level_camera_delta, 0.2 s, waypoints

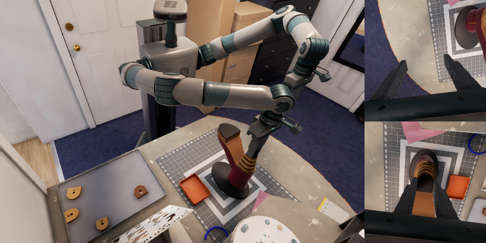R 308 614 477, 0 100 0, -83 0 -56, 33. L 471 538 668, 0 100 0, -83 0 -55, 81. Base. Camera 909, 3 70 72, 100 -4 0

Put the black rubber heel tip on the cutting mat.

R500488501500500500490 L500500500 B500500500
